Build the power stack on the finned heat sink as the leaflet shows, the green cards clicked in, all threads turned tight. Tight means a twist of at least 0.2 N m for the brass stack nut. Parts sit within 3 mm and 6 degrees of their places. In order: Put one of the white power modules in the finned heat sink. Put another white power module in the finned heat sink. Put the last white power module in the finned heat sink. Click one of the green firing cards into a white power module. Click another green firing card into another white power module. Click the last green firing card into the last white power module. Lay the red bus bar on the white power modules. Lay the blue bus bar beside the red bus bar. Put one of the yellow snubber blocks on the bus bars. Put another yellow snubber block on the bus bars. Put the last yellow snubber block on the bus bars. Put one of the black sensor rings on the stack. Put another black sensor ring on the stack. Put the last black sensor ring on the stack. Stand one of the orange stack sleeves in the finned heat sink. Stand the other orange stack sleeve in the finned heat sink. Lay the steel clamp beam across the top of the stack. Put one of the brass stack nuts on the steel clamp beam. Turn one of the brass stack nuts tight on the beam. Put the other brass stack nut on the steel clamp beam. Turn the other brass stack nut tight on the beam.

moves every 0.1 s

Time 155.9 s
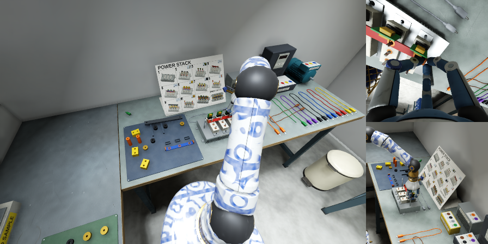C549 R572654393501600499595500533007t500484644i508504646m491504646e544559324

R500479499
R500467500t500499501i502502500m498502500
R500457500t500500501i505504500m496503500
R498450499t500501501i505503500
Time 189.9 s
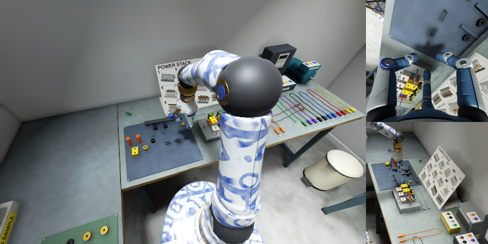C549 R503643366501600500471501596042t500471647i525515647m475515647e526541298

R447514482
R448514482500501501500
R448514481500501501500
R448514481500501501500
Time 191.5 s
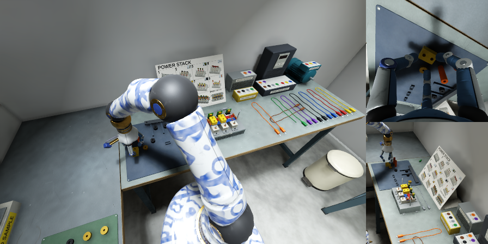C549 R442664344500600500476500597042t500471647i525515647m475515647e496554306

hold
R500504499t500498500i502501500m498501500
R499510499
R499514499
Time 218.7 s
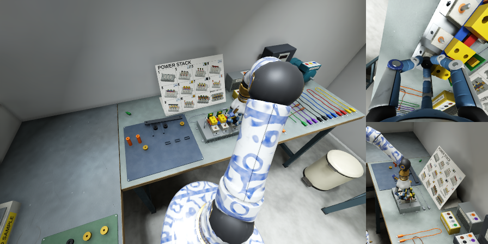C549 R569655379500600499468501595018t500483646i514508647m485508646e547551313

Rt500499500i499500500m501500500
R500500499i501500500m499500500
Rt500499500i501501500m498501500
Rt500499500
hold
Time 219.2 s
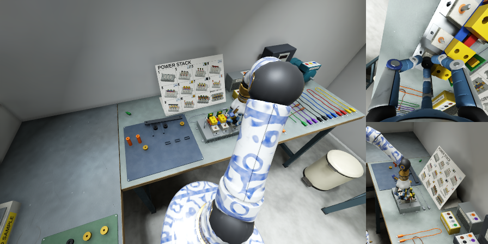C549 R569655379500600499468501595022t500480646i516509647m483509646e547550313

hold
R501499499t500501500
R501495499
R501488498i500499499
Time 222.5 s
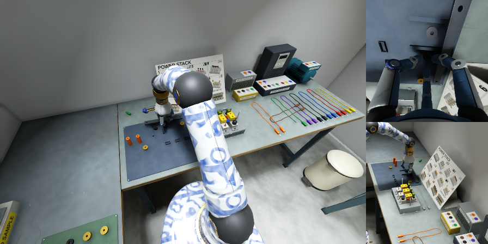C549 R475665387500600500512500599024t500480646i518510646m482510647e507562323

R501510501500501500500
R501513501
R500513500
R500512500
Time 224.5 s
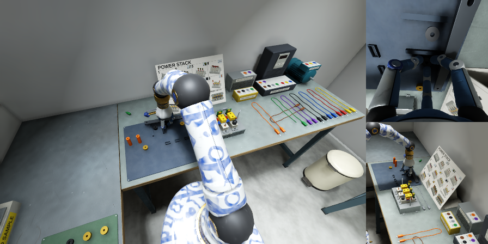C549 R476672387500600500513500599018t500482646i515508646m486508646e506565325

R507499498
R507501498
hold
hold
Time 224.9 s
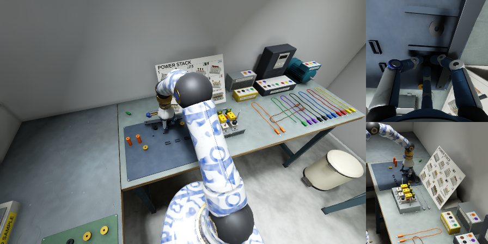C549 R478672386500600500513500599018t500482646i515508646m486508646e507564325

R500500499500500499500
hold
hold
Rt500504499i495497498m504497498
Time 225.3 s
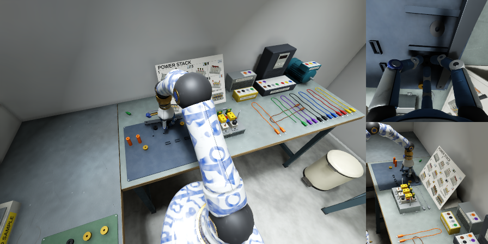C549 R478672386500600500513500599018t500482646i515508646m486508646e507564324

Rt500501499i498499499m502499499
Rt500499500i501500500m499500500
Rt500499500i501501500m499501500
Rt500498500i502501500m498501500
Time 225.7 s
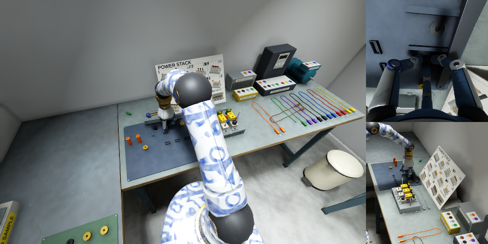C549 R478672386500600500513500599022t500481646i516509646m484509647e507564324

Rt500498500i502501500
hold
Rm498501500
Ri501501500
R500502500
R500503500
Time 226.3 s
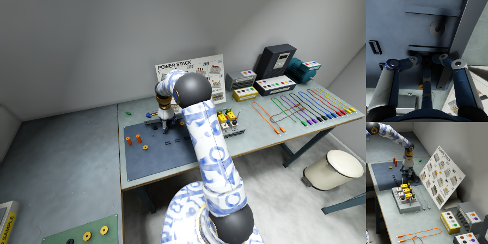C549 R478673386500600500513500599026t500479646i518511646m482511647e506564324

R500503500
hold
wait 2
Rt500505500i496497500m505497500
hold
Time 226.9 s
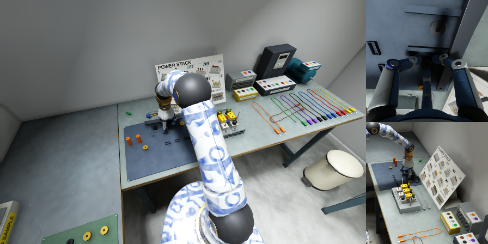C549 R478673386500600500513500599024t500480646i518510647m482510647e506564325

Rt500505500i496497500
Rt500501499i498499499m502499499
Rt500504498i494497497m506496497
Rt500508496i490494494m510494494
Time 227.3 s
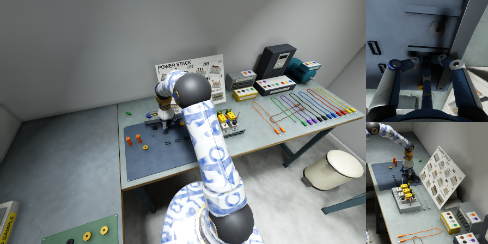C549 R478673386500600500513500599020t500482647i516509647m484509647e506564325

R500496500t500509496i489494494m511493494
R501488500
R503477500500498500500
R507467498500497500500i491494495
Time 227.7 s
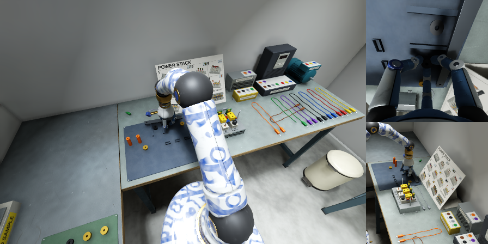C549 R479669386500600500512500599018t500483646i514509646m486509646e507562323

R517463496500495500500
R531464492500494500500
R543468490500493500500i493493496m507493495
R548473488500492500500
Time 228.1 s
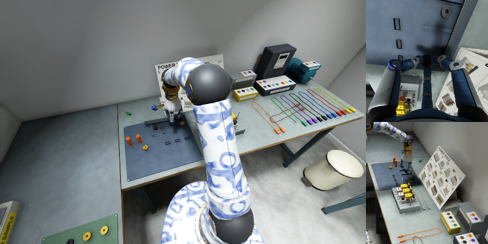C549 R490654383500600501504499600017t500482646i513509645m487509646e516553315

R550476487499491500500
R551478487499490500500i494492496m507493496
R552478487499490499500
R551478488500490499500
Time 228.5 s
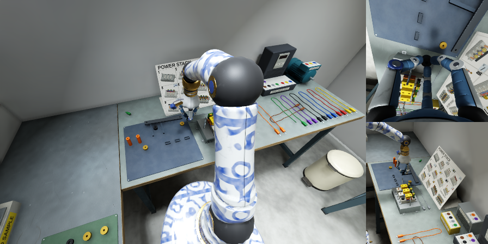C549 R511644378499600500490500600017t500482647i514509645m487509646e526545306

R551478488500490499500
R551478487500491500500m506492496
R552484487499492500500
R551493487499492499500
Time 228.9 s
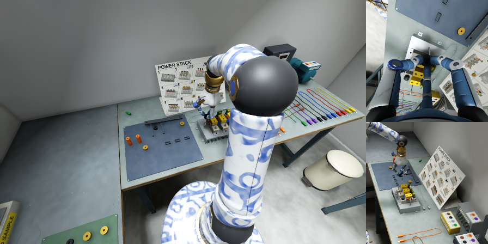C549 R533636373499600500477499597017t500482647i514508645m487508646e533541298

R541508491499493499500
R522526495500494499500
R507535499500496500500i495492497m505493497
R500529500
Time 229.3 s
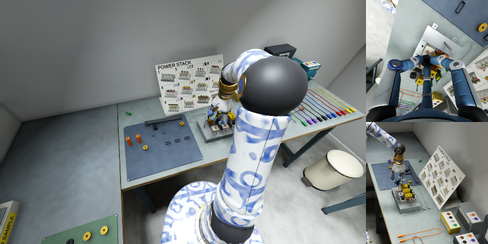C549 R544644370499600500469500595017t500482647i514508645m487508646e536542299

R500517500
R500507500
hold
hold
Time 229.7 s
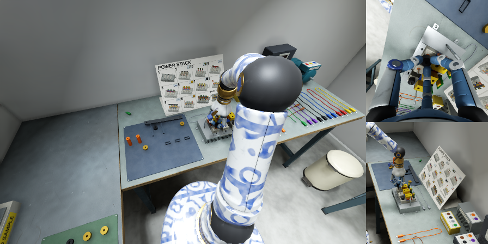C549 R544649371499600500468500595017t500482647i514508646m487508646e536543302

hold
Rt500510495
hold
hold
R499499501504500499500i495492497m504492497
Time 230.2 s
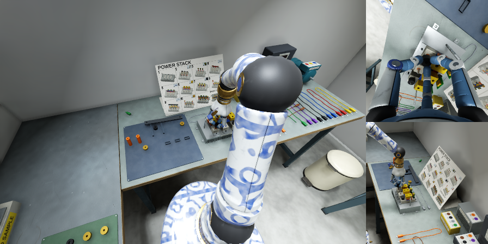C549 R544649371499600500468500595017t500482646i514508646m487508646e536543302

R499499502507500499500
hold
R500500501502500500500t500508496i496495497m502496498
Ri494495496m504496498
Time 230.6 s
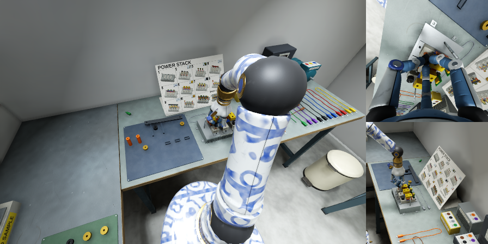C549 R543649371500600507468494595011t500487644i514506646m488504645e536542299

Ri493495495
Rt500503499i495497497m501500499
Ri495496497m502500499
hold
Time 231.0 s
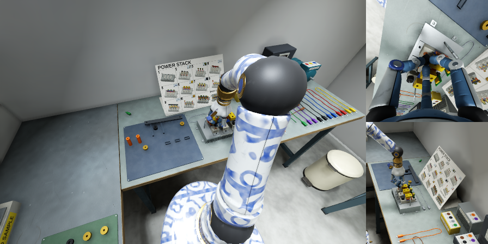C549 R543649371500600507468494595011t500487644i514506646m488505645e536542299

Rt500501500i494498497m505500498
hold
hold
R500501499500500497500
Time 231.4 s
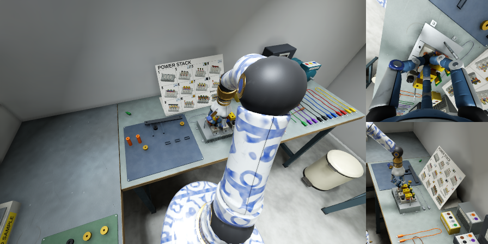C549 R543648371500600507468494595011t500487645i513507645m489506644e536542299

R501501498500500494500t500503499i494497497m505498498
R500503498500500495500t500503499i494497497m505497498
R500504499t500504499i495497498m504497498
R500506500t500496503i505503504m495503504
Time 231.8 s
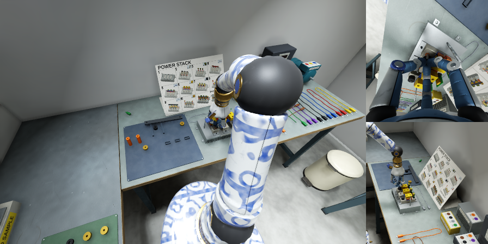C549 R544650371506600507468496595001t500490644i507504643m493503643e534542299

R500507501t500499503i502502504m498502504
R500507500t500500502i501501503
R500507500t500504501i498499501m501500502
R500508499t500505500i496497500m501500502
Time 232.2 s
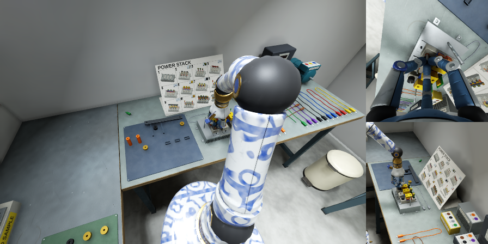C549 R544651372506600508468495595002t500490647i509505647m493504644e534542300

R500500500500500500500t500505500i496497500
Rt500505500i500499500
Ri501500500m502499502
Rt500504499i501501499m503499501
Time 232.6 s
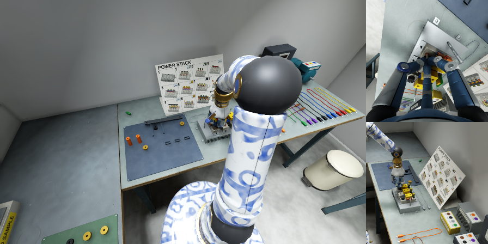C549 R544651371506599508468495595000t500493648i509505647m494504646e534542300

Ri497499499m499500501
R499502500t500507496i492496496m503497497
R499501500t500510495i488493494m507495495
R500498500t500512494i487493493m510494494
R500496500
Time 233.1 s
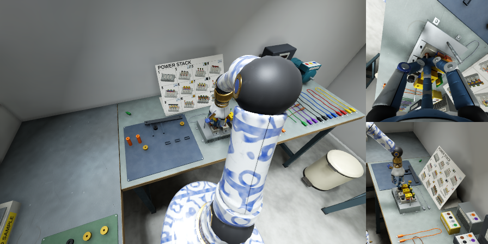C549 R544650371506600507468495595000t500494647i506504647m494504646e534542299

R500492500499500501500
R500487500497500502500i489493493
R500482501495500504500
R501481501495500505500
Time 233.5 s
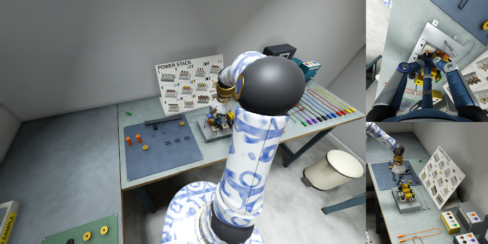C549 R544644371502600503468498595000t500495647i506504647m494504646e535541299

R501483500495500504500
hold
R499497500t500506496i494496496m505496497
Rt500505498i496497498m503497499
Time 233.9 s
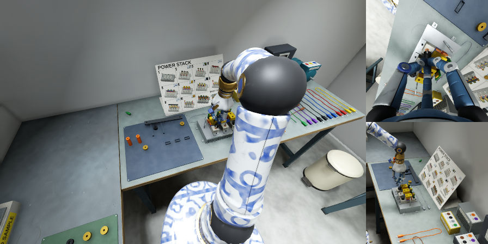C549 R544641371500600499468501595000t500494647i507504647m494504646e536542299

Rt500504497m502498498
hold
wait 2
R502502499501492499500t500505498
R503503499503484496500t500502498i498499498m501499499
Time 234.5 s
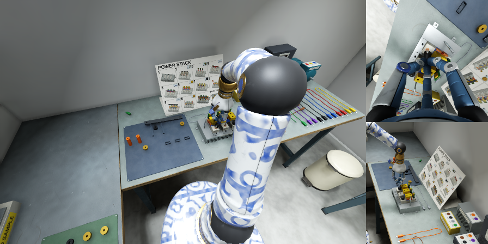C549 R544642371501600500461500592000t500493647i507504647m494505646e536542299

R503503498504478495500t500494499i504502499m495503500
R502503498505476495500t500487500i510506500m489506501
R503503498506476495500t500486500i510506500m489506501
R503503498506476495500t500491500
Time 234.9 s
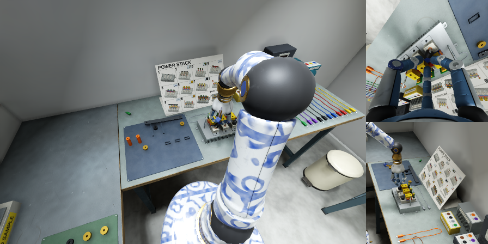C549 R545643371507599509433498574021t500481647i515509646m484510646e535540295

R502502498506475495500
R502503498507475496500m499500500
R502502498507476497500
R502502498507476498500
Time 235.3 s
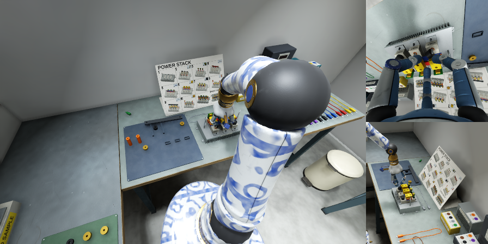C549 R546644370506598521411496546025t500479646i518511646m482511646e536538290

R503502499507476499500
R503503499508476499500
R503503499508476500500
R502503498507475500500
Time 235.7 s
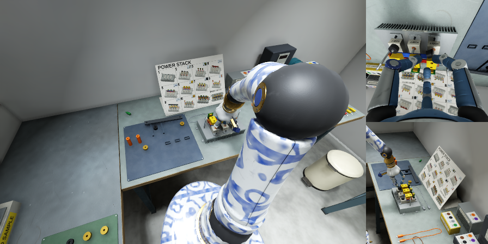C549 R547645370497595532401493512025t500479646i518511646m482511646e537537286

R503503499507475501500
R503503499508475501500
R503503499508475502500
R502503500507475503500
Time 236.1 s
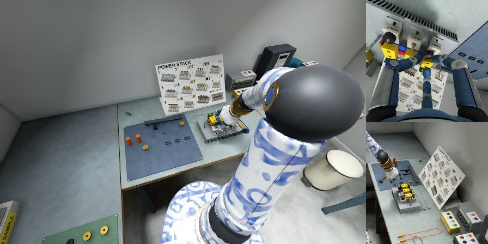C549 R548646370483591538403491476025t500479646i518511646m482511646e541537285

R503503500506474504500
R503504500506475504500e526506508
R503505499505479504500e538508502
R503503499504483503500e545511496
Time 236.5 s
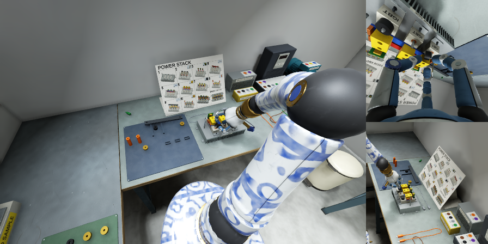C549 R548648369465587536417489446025t500479646i518511646m482511646e552540287

R503502499503484503500e546514493
R503502500503484504500e547517495
R503503500503483504500e548521496
R503502500503487503500
